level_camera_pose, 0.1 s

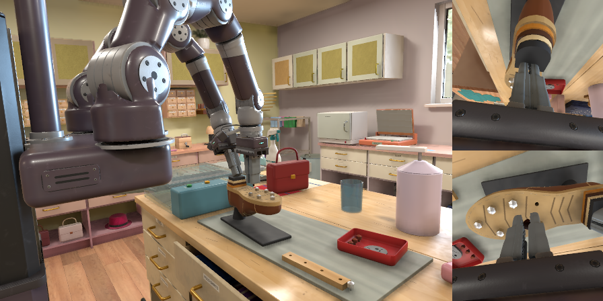R 67 207 869, 1 100 1, -49 0 87, 10. L 24 203 955, 24 86 -45, 88 0 47, 2. Base. Camera 1178, -1 14 99, 100 5 0
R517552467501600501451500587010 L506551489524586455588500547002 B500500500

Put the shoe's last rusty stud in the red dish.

R528552462501600501447500585000 L506553489524587456588500547006
